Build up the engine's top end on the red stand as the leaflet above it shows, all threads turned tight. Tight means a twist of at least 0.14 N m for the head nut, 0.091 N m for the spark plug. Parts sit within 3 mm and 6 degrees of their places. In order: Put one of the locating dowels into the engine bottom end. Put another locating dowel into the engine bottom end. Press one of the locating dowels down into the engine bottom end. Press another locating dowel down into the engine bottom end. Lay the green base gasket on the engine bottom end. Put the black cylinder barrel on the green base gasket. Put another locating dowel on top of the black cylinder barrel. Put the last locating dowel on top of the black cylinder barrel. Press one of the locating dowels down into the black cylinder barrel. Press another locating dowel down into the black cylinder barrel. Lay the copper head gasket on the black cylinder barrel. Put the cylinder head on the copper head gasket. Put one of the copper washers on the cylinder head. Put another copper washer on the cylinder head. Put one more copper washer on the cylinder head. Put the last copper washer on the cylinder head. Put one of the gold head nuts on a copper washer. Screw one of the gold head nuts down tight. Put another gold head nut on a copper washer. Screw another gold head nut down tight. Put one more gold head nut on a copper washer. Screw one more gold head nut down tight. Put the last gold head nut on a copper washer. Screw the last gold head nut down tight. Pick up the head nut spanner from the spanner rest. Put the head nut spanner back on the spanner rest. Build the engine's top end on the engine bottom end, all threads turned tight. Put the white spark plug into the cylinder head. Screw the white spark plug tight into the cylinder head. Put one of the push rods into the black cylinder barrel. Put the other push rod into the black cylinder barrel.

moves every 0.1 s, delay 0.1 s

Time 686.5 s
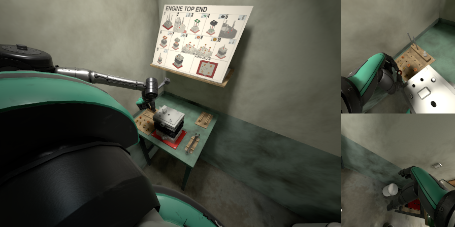C545 R644537223501600500568499573096t515488623i521606624m504606625r487607622l472604602e601550154 L471612366513599501574491434005t518468607i519441608m506456565r490458558l479459552e409532321 E543545

L526492479500492496500
L519501485500495497500
L510508492
L503510497
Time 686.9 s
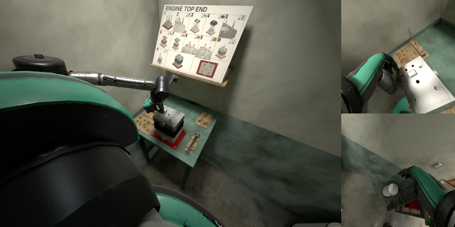C545 R644537223501600500568499573096t515488623i521606624m504606625r487607622l472604602e601550154 L482608358518598503581487443005t518468607i519441608m506456565r490458558l479459552e413538325 E543545

L500507500499500500500
hold
hold
L500500500
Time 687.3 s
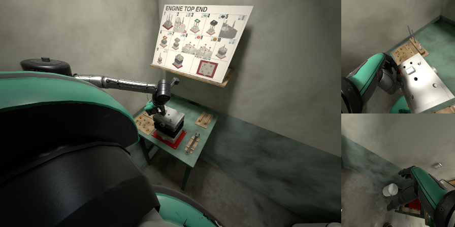C545 R644537223501600500568499573096t515488623i521606624m504606625r487607622l472604602e601550154 L483611357519598503581486443005t518468607i519441608m506456565r490458558l479459552e414540325 E543545

Lt499497497i500504499l500499500
hold
hold
L500500500501500500500
L500501500501500501500
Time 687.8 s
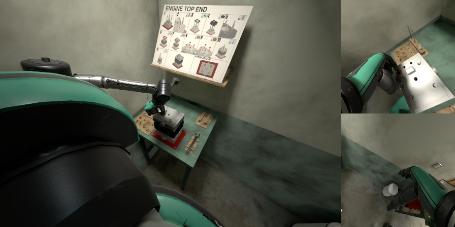C545 R644537223501600500568499573096t515488623i521606624m504606625r487607622l472604602e601550154 L483611357519598503581486443005t517468607i518440609m506456565r490458558l478458552e414540325 E543545

L499503500502500501500
L499504500502500501500
L500503500501500501500
L500503500
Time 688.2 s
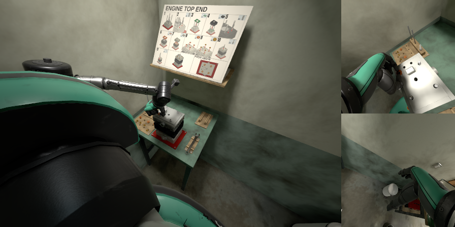C545 R644537223501600500568499573096t515488623i521606624m504606625r487607622l472604602e601550154 L482612357518598505581488443005t517468607i518440609m506456565r490458558l478458552e414541325 E543545

L500503500
hold
hold
hold
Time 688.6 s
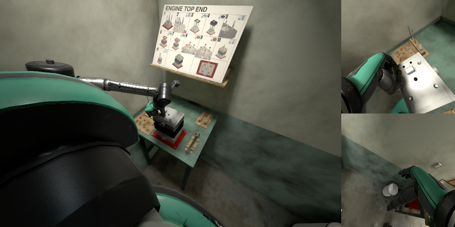C545 R644537223501600500568499573096t515488623i521606624m504606625r487607622l472604602e601550154 L482613357517598505581489443005t517468607i518440609m506456565r490458558l478458552e414542326 E543545

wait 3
L500501500
L500502500
L500504500
L500505500
L500505500
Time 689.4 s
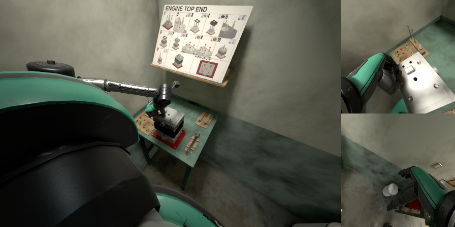C545 R644537223501600500568499573096t515488623i521606624m504606625r487607622l472604602e601550154 L483614357517598505581489443005t517468607i518440609m506456565r490458558l478458552e415542326 E543545

L500504500t500498498i501504498
Lt500499499i500501499
Lt500501500i500499500
Lt500502500
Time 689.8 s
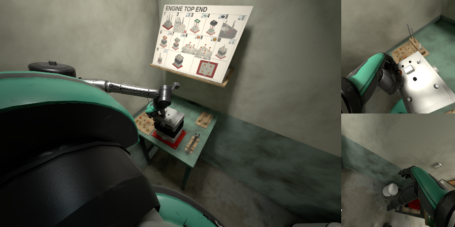C545 R644537223501600500568499573096t515488623i521606624m504606625r487607622l472604602e601550154 L483615357517598505581489443005t517468607i518440608m506456565r490458558l478458552e415543326 E543545

Lt500503500i500498501
Lt500503500i499496501
Lt500505500i499492500m500500501r500500501l500501501
Lt500503500i499491500m500501505r500501504l501502503
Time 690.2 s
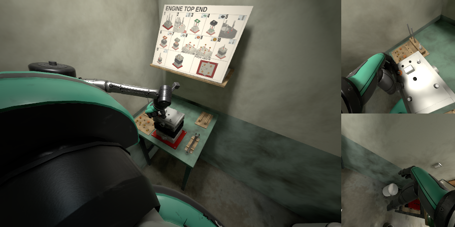C545 R644537223501600500568499573096t515488623i521606624m504606625r487607622l472604602e601550154 L483615357517598505581489443009t517471606i518438608m506456565r490458558l478458552e415543326 E543545

Lt500501500i499493500m500501507l500501502
Li499495501m500500506r500500504l500500502
Li499497501m500500504r500499503l500500502
L500499500r500500502
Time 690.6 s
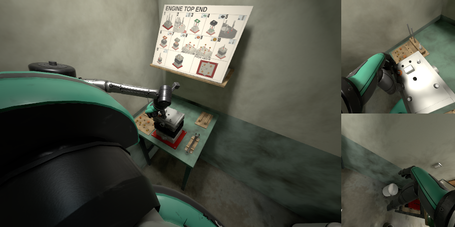C545 R644537223501600500568499573096t515488623i521606624m504606625r487607622l472604602e601550154 L483615357517598505581489443014t517473606i517431607m506456572r490459562l478460555e415543326 E543545

L500497500m500500502r500500502l500500502
L499492500i500500501
L500488500i500502500r500500502l500500502
L500484500i500503500r500501501
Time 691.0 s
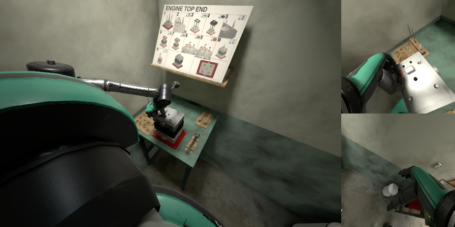C545 R644537223501600500568499573096t515488623i521606624m504606625r487607622l472604602e601550154 L482613357517598505581489443015t517473606i517430608m506457574r490459565l478460558e415542326 E543545

L500483500r500501501
L500485500l501501501
L500490500
hold
